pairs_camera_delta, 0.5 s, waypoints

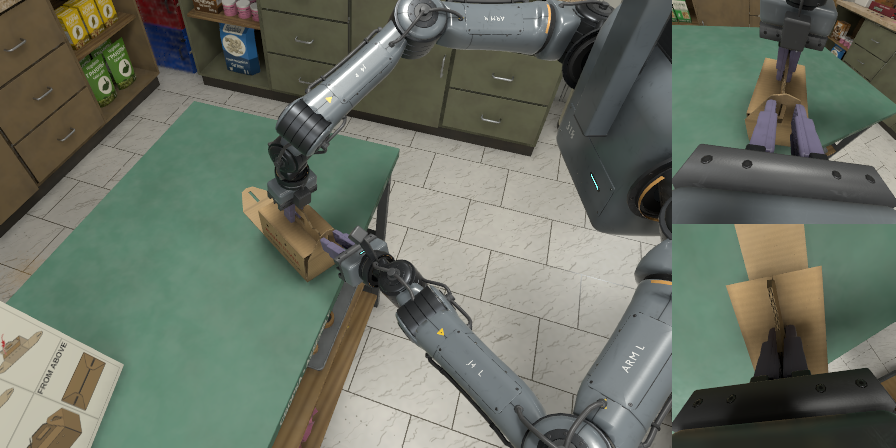R -97 -24 1084, -7 56 83, 78 -49 39, 7. L -6 36 986, -59 -33 74, 77 -50 39, 22. Base. Camera 919, -2 -64 -77

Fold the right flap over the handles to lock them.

R: position x=+2 y=-1 z=+2 rotation rx=+0.2 ry=+0.0 rz=+0.0 grip=-7 | L: position x=-12 y=-11 z=+8 rotation rx=+0.0 ry=+0.3 rz=+0.4 | base forward=+0 left=+0 turn_left=+0.0
